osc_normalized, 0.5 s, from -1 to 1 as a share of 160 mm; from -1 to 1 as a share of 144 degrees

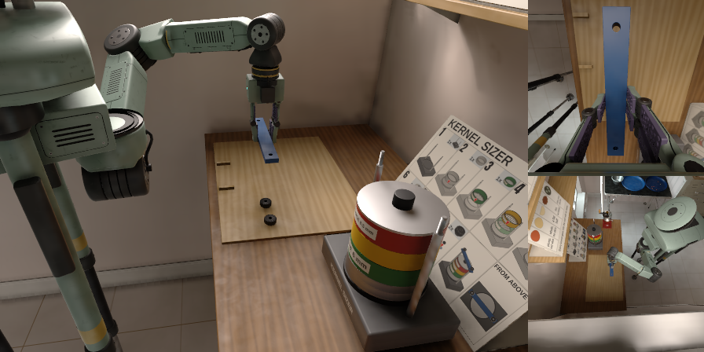R 589 48 196, 0 1 -100, 94 -35 -1, 31. Base. Camera 176 -667 593, 42 73 -54, 87 -50 1

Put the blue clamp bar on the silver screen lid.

[0.252, -0.605, 0.388, 0.000, 0.000, 0.000, 1.00, 0.000, 0.000, 0.000]
